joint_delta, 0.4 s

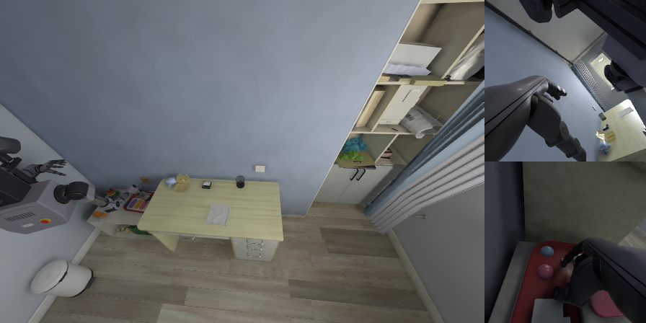R joints 8 1 54 -33 -84 156, 360 -401 507, 20 -20 -96, -77 -64 -3, 24, tips 16 20 124, 23 75 125, 5 44 75, -11 40 66, -27 38 60. L joints 29 -9 139 97 -96 -11, 322 -25 1149, -18 -82 -54, 13 53 -84, 96, tips 15 12 123, 26 -104 125, 5 -107 125, -16 -107 122, -39 -101 104. Torso joints 348. Base. Camera -893 -1089 2035, 67 -20 -71, -32 -95 -3

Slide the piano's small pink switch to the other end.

R497498510495490497492t499509499i499490499m500500499r500500499l500500499 Lt500500500i500498500r500499500l500498500 B500500500
